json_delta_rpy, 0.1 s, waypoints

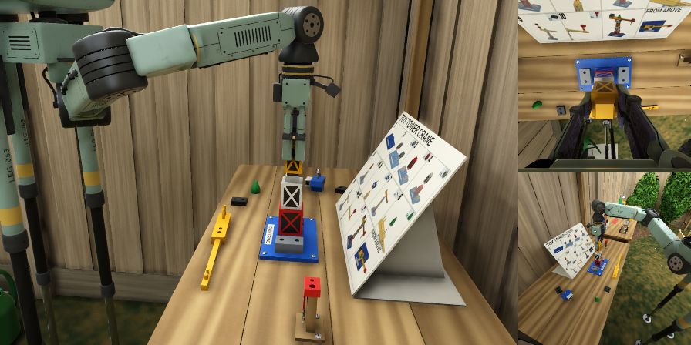R 728 22 952, 0 0 -100, 14 -99 0, 35. Base. Camera 903 -800 1173, -28 91 -31, 95 30 1

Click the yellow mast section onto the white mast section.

{"arm": {"position": {"x": -0.8, "y": 0.5, "z": -2.1}, "rotation": {"roll": 0.0, "pitch": 0.2, "yaw": -0.3}, "grip": 0.21}, "base": {"forward": 0.3, "left": 0.1, "turn_left": 0.0}}
